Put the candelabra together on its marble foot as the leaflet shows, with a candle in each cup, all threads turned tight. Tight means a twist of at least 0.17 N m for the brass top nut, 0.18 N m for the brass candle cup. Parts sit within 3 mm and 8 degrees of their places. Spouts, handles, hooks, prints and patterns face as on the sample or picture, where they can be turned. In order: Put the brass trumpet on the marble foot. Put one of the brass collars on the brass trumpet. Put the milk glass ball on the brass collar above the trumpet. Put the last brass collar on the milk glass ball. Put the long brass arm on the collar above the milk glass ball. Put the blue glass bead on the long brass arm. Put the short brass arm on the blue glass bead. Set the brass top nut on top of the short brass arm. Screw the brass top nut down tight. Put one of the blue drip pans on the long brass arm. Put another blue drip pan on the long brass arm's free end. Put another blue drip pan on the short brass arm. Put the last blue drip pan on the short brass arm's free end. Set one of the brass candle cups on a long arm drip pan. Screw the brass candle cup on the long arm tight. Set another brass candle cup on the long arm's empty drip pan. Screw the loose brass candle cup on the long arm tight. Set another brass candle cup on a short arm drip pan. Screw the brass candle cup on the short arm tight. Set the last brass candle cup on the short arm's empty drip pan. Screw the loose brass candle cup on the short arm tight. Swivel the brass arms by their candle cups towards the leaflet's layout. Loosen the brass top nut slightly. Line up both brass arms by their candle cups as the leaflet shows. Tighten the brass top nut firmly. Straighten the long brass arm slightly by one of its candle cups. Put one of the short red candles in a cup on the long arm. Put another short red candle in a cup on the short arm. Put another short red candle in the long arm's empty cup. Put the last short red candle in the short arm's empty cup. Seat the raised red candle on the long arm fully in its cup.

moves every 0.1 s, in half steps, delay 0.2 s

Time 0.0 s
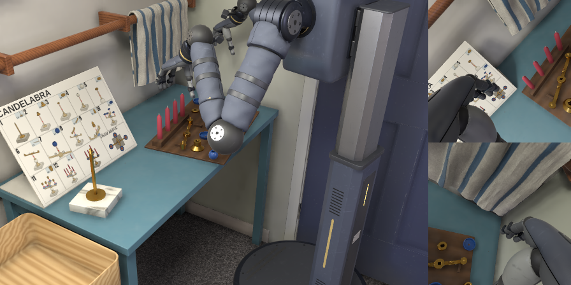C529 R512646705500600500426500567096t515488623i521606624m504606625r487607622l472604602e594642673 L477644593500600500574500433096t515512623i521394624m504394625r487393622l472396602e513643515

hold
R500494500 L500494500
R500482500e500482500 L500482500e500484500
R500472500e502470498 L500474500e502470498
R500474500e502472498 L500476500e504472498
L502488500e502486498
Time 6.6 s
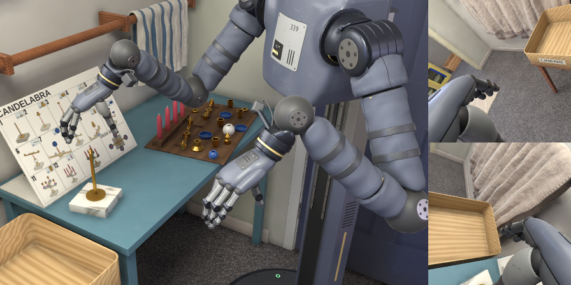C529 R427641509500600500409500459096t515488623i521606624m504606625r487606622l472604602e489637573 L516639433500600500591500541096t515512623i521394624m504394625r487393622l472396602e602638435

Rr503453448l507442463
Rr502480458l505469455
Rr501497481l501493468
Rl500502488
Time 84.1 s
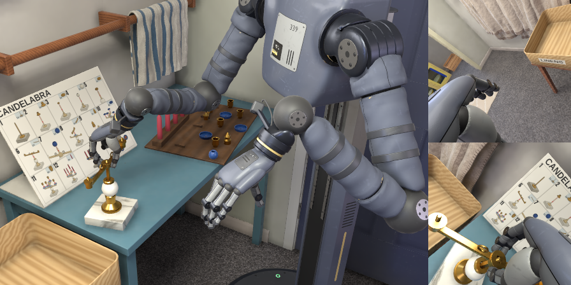C529 R431670523501600501404501526022t515527624i523563625m507564626r490543556l478542551e499644581 L515639433500600500591500541096t515512623i521394624m504394625r487393622l472396602e602638435

R504494500500504502500m499486494
R506494500500512502500
R504494502500512500500
hold
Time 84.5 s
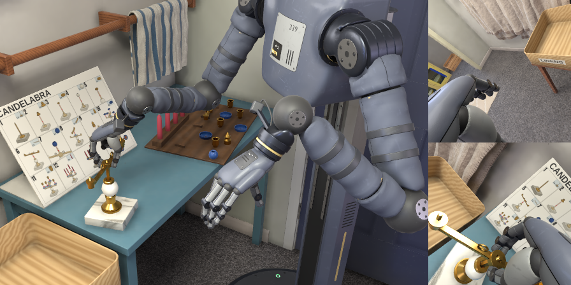C529 R432670523501600500402501522022t515528624i523564626m507564626r490543556l478542551e499644582 L515639434500600500591500541096t515512623i521394624m504394625r487393622l472396602e602638435

R500494502500496500500
R498494502500488500500
R498496502500488500500
hold
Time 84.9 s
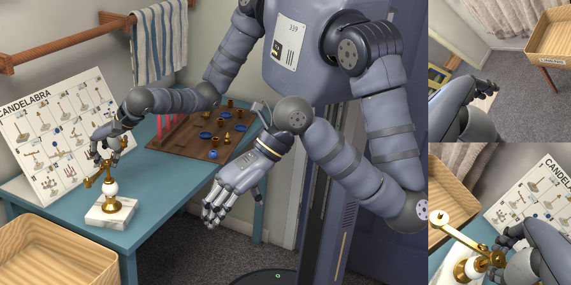C529 R432670523501600500403501526022t516528624i523564626m507564626r490543556l478542551e499644581 L515639433500600500591500541096t515512623i521394624m504394625r487393622l472396602e602638435

R498496500500502500500
R500496498500506500500
R502494498500506502500
hold
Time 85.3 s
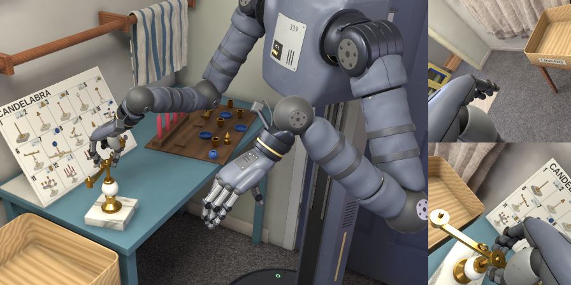C529 R432670523501600500402501521022t516528624i523564626m507564626r490543556l478542551e499644583 L516639433500600500591500541096t515512623i521394624m504394625r487393622l472396602e602638435

hold
Rt502526491
R500500498
R500512498
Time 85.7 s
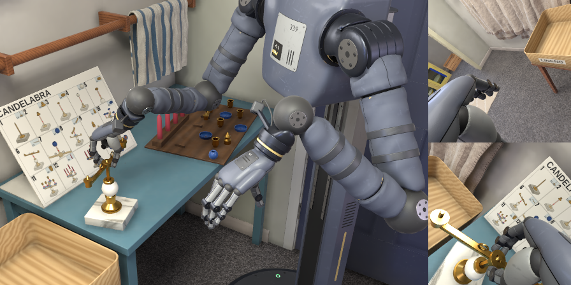C529 R432670523500600500403500524022t516528624i523564626m507564626r490543556l478542551e499644582 L516639433500600500591500541096t515512623i521394624m504394625r487393622l472396602e602638435

R502526500
R502538500e507502509
R500542500e506502506
R502534500
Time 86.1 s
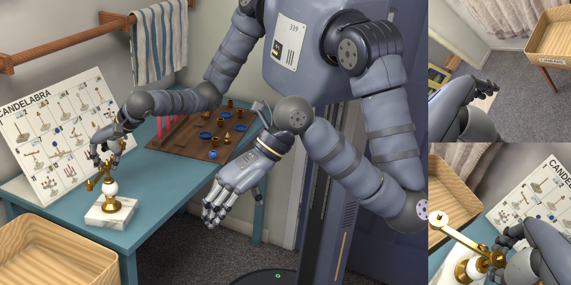C529 R432673523500600500403500524022t515527624i523564626m507564626r490543556l478542551e500644582 L515639433500600500591500541096t515512623i521394624m504394625r487393622l472396602e602638435

R502522500
hold
R502498500
hold
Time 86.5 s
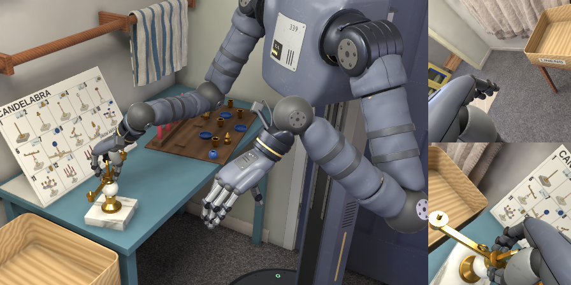C529 R432682523500600500403500524022t515527624i523564626m507564626r490543556l478542551e502645583 L515639433500600500591500541096t515512623i521394624m504394625r487393622l472396602e602638435

R500496500
R500500500t501520494i499489497m499489495
R500498500t500507499i500496499m500496499
Rt500499500i500501500m500501500
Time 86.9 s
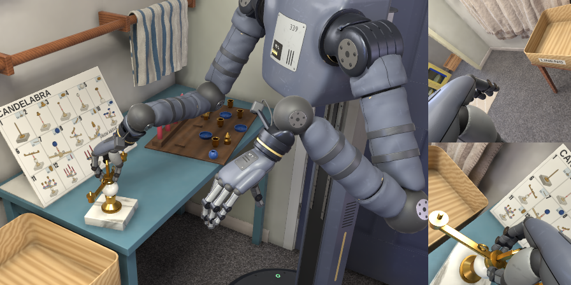C529 R432682523500600500403500524022t515527624i523564626m507564626r490543556l478542551e502645583 L515639433500600500591500541096t515512623i521394624m504394625r487393622l472396602e602638435

Rt500498500i499503500m500502500
Rt501498500i499504500m500503500
Rt501497500i500504500m500504500
Rt500490500i500511500m500511500r500500503l500499504
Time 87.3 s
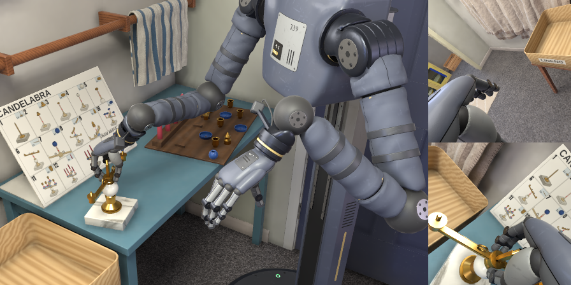C529 R432682523500600500403500524025t515525624i524565626m506566626r490543556l478542551e502645583 L516639433500600500591500541096t515512623i521394624m504394625r487393622l472396602e602638435

Rt500492500r500499504l500499503
Rr500498507l501498505
Rt500499500r500499504l500500503
Rr500500504l500501503
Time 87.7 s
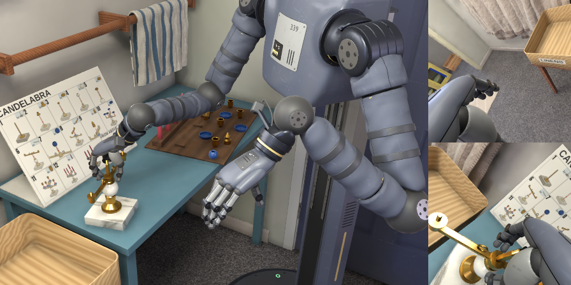C529 R432681523500600500403500524043t515517624i523575626m506576626r490542558l478541553e502645583 L516639433500600500591500541096t515512623i521394624m504394625r487393622l472396602e602638435

Rr500500502l500500502
Ri501500500r500500502
Rr500500502
R500498500r500500502l501500501
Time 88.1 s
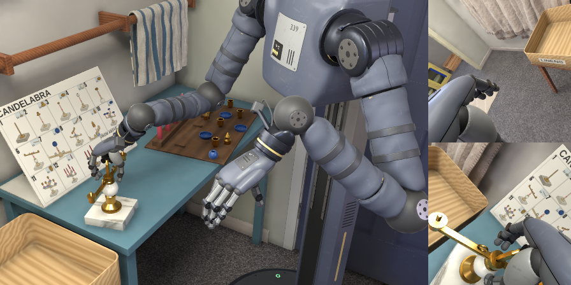C529 R432682523500600500403500524046t515516624i523578626m506578626r490541564l478540557e502645583 L516639433500600500591500541096t515512623i521394624m504394625r487393622l472396602e602638435

Rl501500501
R500496500r500499501
R500486500l500499501
R500474502
R504460506
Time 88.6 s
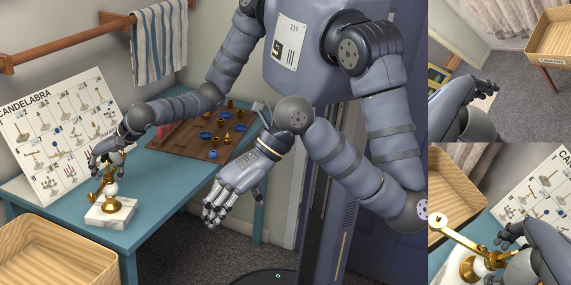C529 R432681523500600500403500524046t515516624i524577626m506578626r490541566l479540559e502645583 L516639433500600500591500541096t515512623i521394624m504394625r487393622l472396602e602638435

R507450517500502500500
R515450541498506500500
R525458570498510500500
R535482595498512500500e532504579
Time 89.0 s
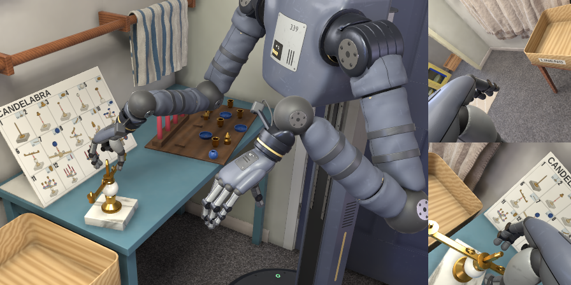C529 R433671526500600500403500525046t515516624i524577626m506578626r490540566l478539559e501644584 L516639433500600500591500541096t515512623i521394624m504394625r487393622l472396602e602638435

R541506612496514500500
R545522618496516500500
R547530616498518502500
R554536611496522502500
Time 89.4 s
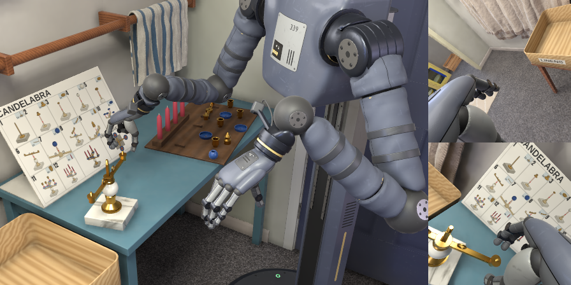C529 R441669547500600497406501534046t515516624i524577626m506578626r490540566l478539559e508645600 L516639433500600500591500541096t515512623i521394624m504394625r487393622l472396602e602638435

R562538605494526502500
R573538598494532504500e603476566
R581538593494538506500e608472551
R590540583493546508500e618472529
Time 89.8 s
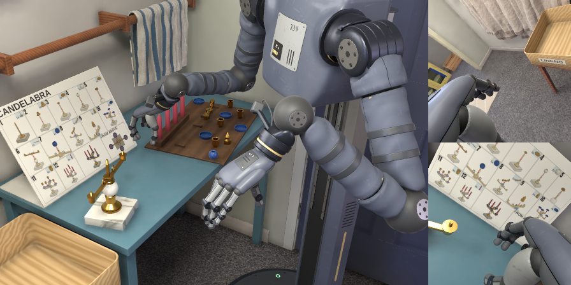C529 R453677571497600493414501551046t515516624i524578626m506578626r490540566l478539559e528643619 L516639433500600500591500541096t515512623i521394624m504394625r487393622l472396602e602638435

R599540574493550508500
R605538566493554510500
R610538559493556510500e626466476
R612540553495558512500e617462465
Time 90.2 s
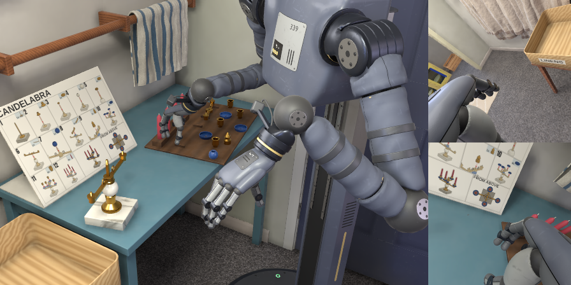C529 R471684587490599490433501574046t515516624i524578626m506578626r490540566l478539559e554636626 L516639434500600500591500541096t515512623i521394624m504394625r487393622l472396602e602638435

R608542551497558512500e594458473
R595542544497550510500e561462491
R576540534497540510500e529470508
R548536522500528506500e512486505
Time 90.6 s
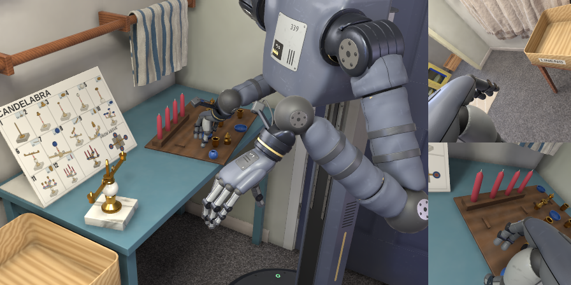C529 R497694601476597494475500597046t515516624i524578626m506578626r490540566l478539559e580628621 L516639433500600500591500541096t515512623i521394624m504394625r487393622l472396602e602638435

R525528512500514502500e506498494
R510514505500506500500e504502494
hold
R500500500
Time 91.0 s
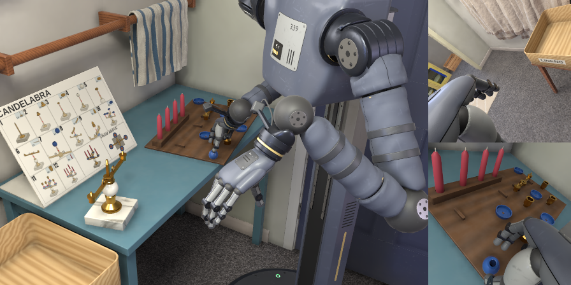C529 R506701605471596497492500600046t515516624i524578626m506578626r490540566l478539559e584623621 L516639434500600500591500541096t515512623i521394624m504394625r487393622l472396602e602638435

hold
R500502500
R498512500
R498524500
R498532500
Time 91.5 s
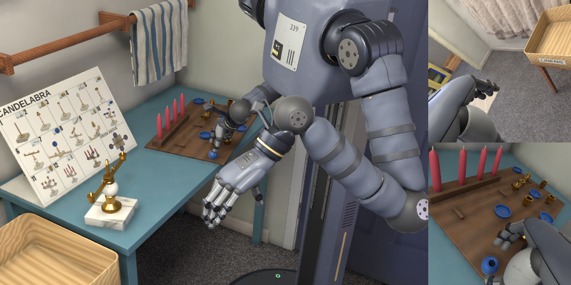C529 R507701606471596498493500600046t515516624i524578626m506578626r490540566l478539559e585624621 L516639433500600500591500541096t515512623i521394624m504394625r487393622l472396602e602638435

R498534500
R500528500
R500518500
R500508500
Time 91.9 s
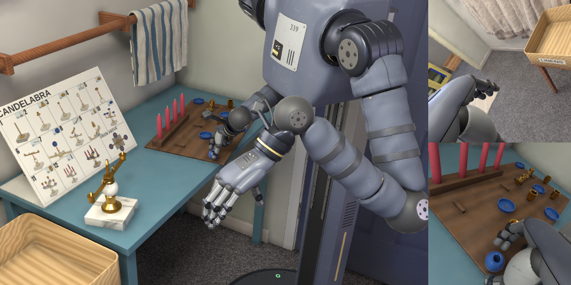C529 R506709606471596498493500600046t515516624i524578626m506578626r490540566l478539559e583626619 L516639433500600500591500541096t515512623i521394624m504394625r487393622l472396602e602638435

hold
hold
R500500500500498500500t500504500i500495499m500495499e495498508
Rt500505500i500494500m500494500
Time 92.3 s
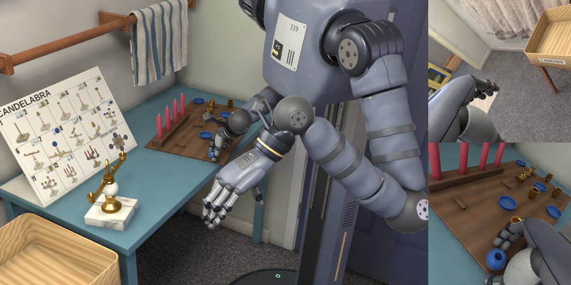C529 R506710605471596498493500600046t515516624i524578626m506578626r490540566l478539559e583627618 L516639433500600500591500541096t515512623i521394624m504394625r487393622l472396602e602638435

R500500500t500505500i500494500m500494500
R500500500500502500500t500504500i500495500m500495500
Rt500504500i500494500m500494500e494502504
R500500500500502500500t500504500i500494500m500494500e489502511
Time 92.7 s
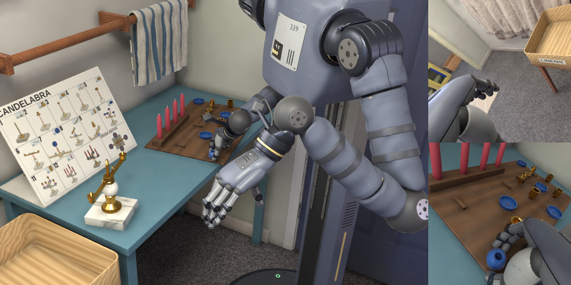C529 R506710605471596498492500600035t515521624i524571626m506571626r490540566l478539559e582627619 L516639433500600500591500541096t515512623i521394624m504394625r487393622l472396602e602638435

R500500500t500504500i500495500m500494500e491500509
R500500500500498500500t500501500i499499500m500499500
Rt500506499i499497499m500498499r500500499
R500500500500498500500t501512497i499495498m500495497r500500497l501501497
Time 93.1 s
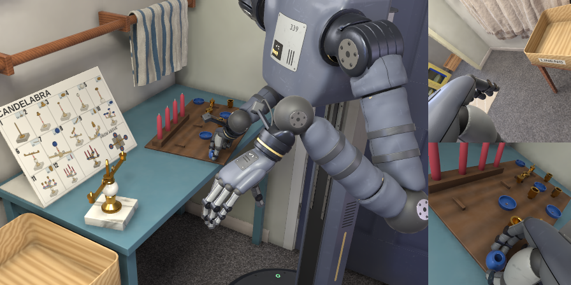C529 R506710605471596498493500600028t515523625i524566626m506566626r490540566l478539559e581627620 L516639433500600500591500541096t515512623i521394624m504394625r487393622l472396602e602638435

Rt501516496i499493498m500493497
R500500500500502500500r500500497
Ri499492498m500493497r500500497l501500498
R500498500500502500500l501500498
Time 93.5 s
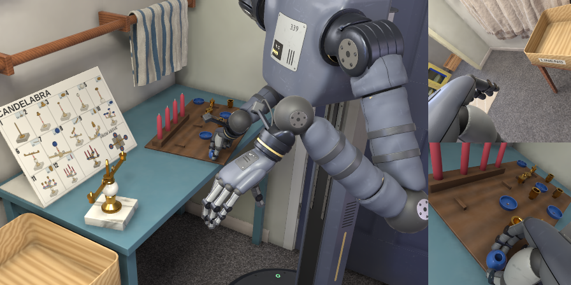C529 R506710605471596498492500600026t516525624i524566625m506566625r490540564l479540557e581627621 L516639433500600500591500541096t515512623i521394624m504394625r487393622l472396602e602638435

R500488500r500500497l500500498
R498478498
R491470489500494500500m499493498r500501497l500500498
R478464474500488500500
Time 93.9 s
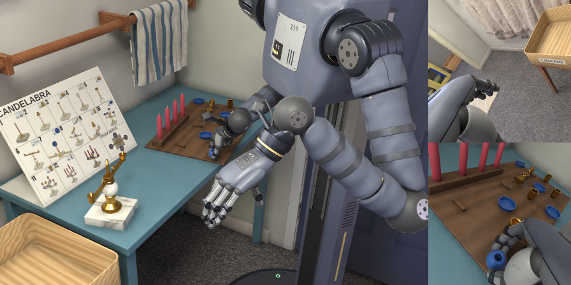C529 R506709605471596498493500600025t516525624i524565625m507565625r490540560l479540554e581627621 L516639433500600500591500541096t515512623i521394624m504394625r487393622l472396602e602638435

R456456452500478500500r500501498l500501498e473514510
R437448435500466500500e455524513
R426446422500460500500r500501498e443532508
R421446414500458500500e432538501
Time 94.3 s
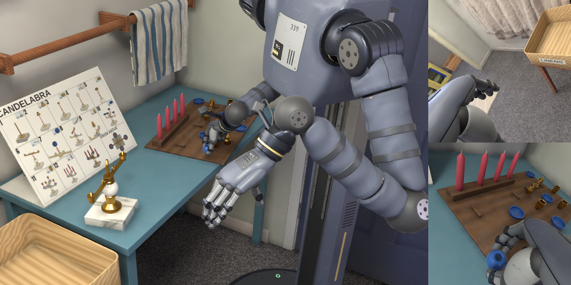C529 R499700597471596494480500598025t516525624i524565625m506565625r490541558l478541552e579627622 L516639433500600500591500541096t515512623i521394624m504394625r487393622l472396602e602638435

R417446411500456500500i499493498r500501499l500501499e422542496
R417448411500454500500e414540491
R417448411500454500500e409538485
R417448411498454500500t500514496r499501499e403536480
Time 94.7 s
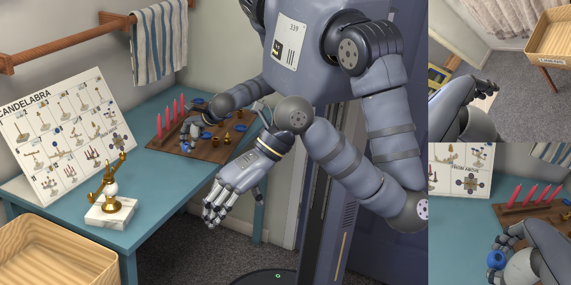C529 R481688578475596486450500586025t516525624i524565625m506565625r490542556l478541551e564636622 L516639433500600500591500541096t515512623i521394624m504394625r487393622l472396602e602638435

R417450411498456500500e398530474
R417450411500456500500e394522470
R415450411500454500500e393514463
R415448409498454500500e393508461
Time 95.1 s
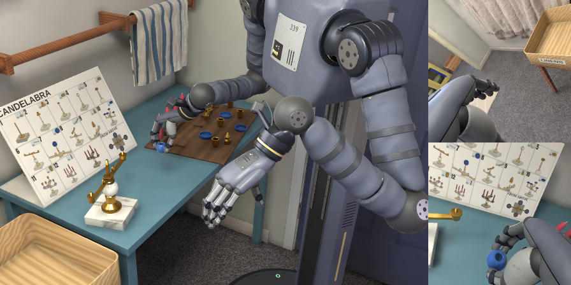C529 R463676558482596478423500564025t515525624i524565625m506566625r490542556l478542551e542644617 L516639433500600500591500541096t515512623i521394624m504394625r487393622l472396602e602638435

R417448409498454502500e391500457
R419450411498456502500e395492456
R424456422498460500500
R437462433498466500500
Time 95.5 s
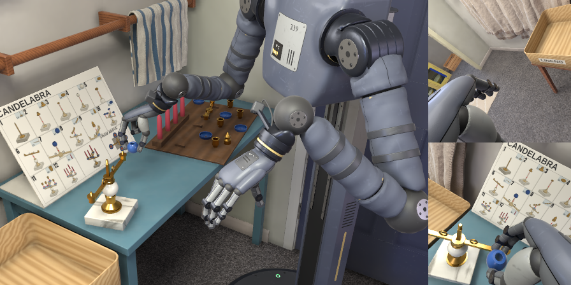C529 R445665538490596473406500534025t515525624i524565625m506566625r489543556l478542551e518646608 L516639433500600500591500541096t515512623i521394624m504394625r487393622l472396602e602638435

R456472450498476500500
R472482470498486500500
R489494487500494500500
hold
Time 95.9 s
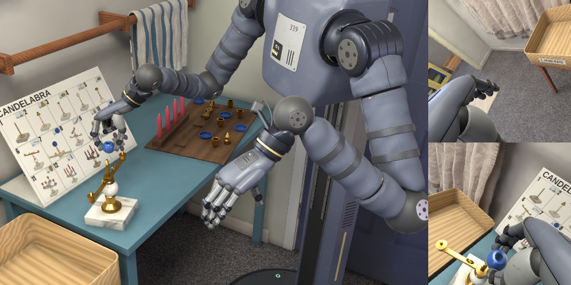C529 R432658524497596471401500512025t515525624i524565625m506566625r489543556l478542551e501642599 L516639433500600500591500541096t515512623i521394624m504394625r487393622l472396602e602638435

R500500500
hold
R500502500498500500500
R500514500496500502500
R500526500494500502500
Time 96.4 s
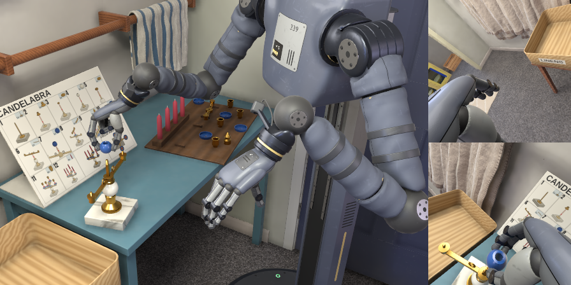C529 R432657523497596471401500510025t515525624i524565625m506566625r489543556l478542551e499642598 L516639433500600500591500541096t515512623i521394624m504394625r487393622l472396602e602638435

R500530500494500500500
R500528500
R500532500
R500538500
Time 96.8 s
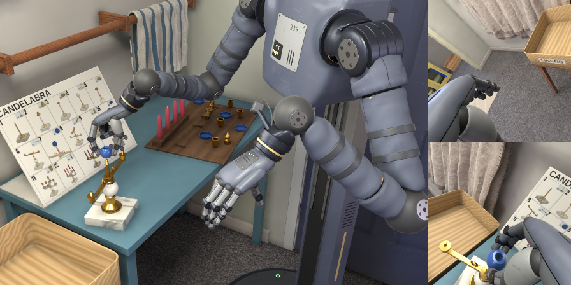C529 R431662523497595468400500510025t515525624i524565625m506566625r489543556l478542551e502643599 L516639433500600500591500541096t515512623i521394624m504394625r487393622l472396602e602638435

R500546500
R502552500
R502542500e510502505
R500524500
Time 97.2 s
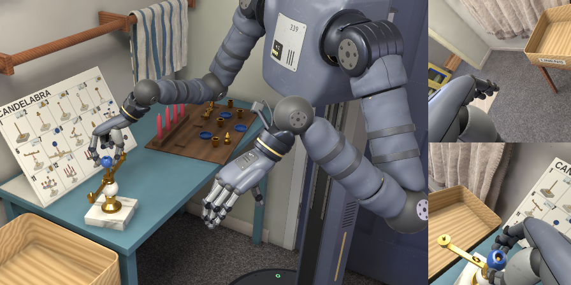C529 R431670523497595468401500510025t515525624i524565625m506566625r489543556l478542551e505644600 L516639433500600500591500541096t515512623i521394624m504394625r487393622l472396602e602638435

R500510500
hold
hold
Rt501511498i499495499m500494498
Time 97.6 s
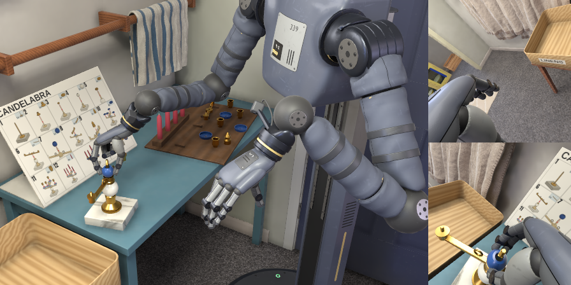C529 R431677523497595467400500510025t515525624i524565625m506566625r489543556l478542551e506644600 L516639433500600500591500541096t515512623i521394624m504394625r487393622l472396602e602638435

Rt500504500i500498500m500498500
Rt500499500i500501500m500501500
Rt500498500i500502500m500502500
Rt500497500i500503500m500503500
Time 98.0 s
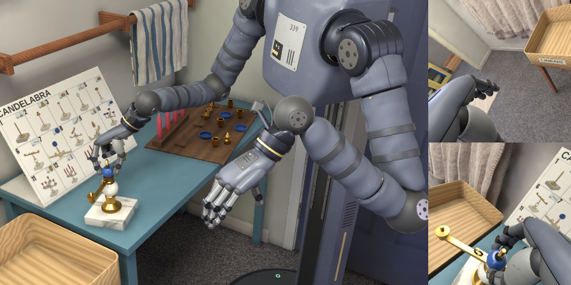C529 R431677523497595467401500510026t515525624i524565625m506566626r489543556l478542551e506644600 L516639433500600500591500541096t515512623i521394624m504394625r487393622l472396602e602638435

Rt500496500i500504500m500504500
Rt500493500i500509500m500509500r500500503l501498503
Rt500495500i500508500r500499503l500499503
Rr500498507l501498505
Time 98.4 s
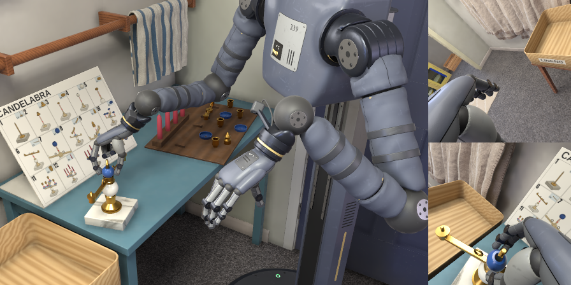C529 R432677523497595467401500510035t514520624i524570626m506570626r489543556l478542551e506644600 L516639433500600500591500541096t515512623i521394624m504394625r487393622l472396602e602638435

Rt501499500r500500504
Rr500500503l500500502
Rr500500502l500500502
hold
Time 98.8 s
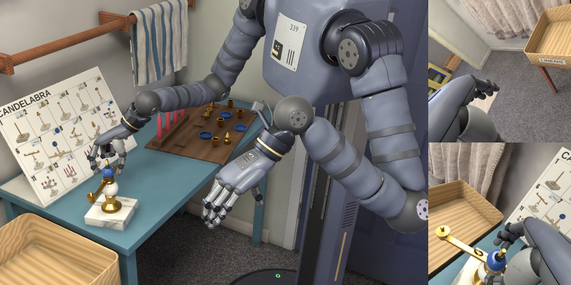C529 R431677523497595467401500510046t515516624i524577626m506577626r490541562l478540556e506644600 L516639433500600500591500541096t515512623i521394624m504394625r487393622l472396602e602638435

R500498500r500500502
R500498502r500500502l501500502
R501498512
R504498524
R505496541r500499501
R504494552
